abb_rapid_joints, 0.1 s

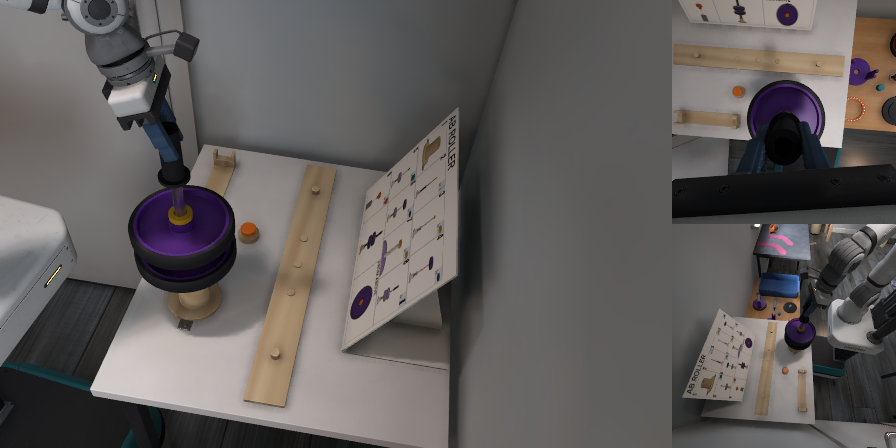R joints -40 -9 127 -9 47 -151, 366 222 380, 28 8 -96, 28 -96 0, 31. Torso joints 479. Camera 729 -376 952, -13 67 -73, 96 26 7
MoveAbsJ [-39.9,-9.4,126.8,-9.2,47.5,-150.8], vmax, fine, tool0;
g_MoveTo 31.4;
Set_torso [479.5];

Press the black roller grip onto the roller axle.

MoveAbsJ [-40.0,-9.0,127.8,-9.4,46.0,-150.5], vmax, fine, tool0;
g_MoveTo 0.0;
